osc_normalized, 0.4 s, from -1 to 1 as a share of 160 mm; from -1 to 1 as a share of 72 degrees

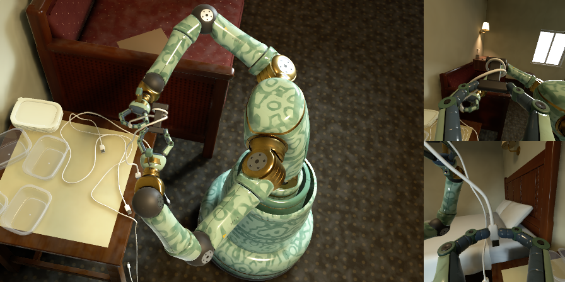R 472 136 373, 13 98 13, 99 -13 -4, 8, tips 0 -10 85, 0 9 84. L 379 219 516, 11 -99 7, -99 -11 6, 32, tips 0 19 96, 0 -24 97. Camera 254 769 1447, 0 -51 -86, -98 -17 10

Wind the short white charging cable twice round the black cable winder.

[0.282, 0.205, 0.509, 0.082, -0.657, -0.086, 1.00, 0.000, 0.000, 0.000, 0.000, 0.000, 0.000, -0.275, 0.014, -0.216, 0.161, -0.005, -0.092, 0.59, 0.000, 0.019, 0.007, 0.000, -0.021, 0.016]
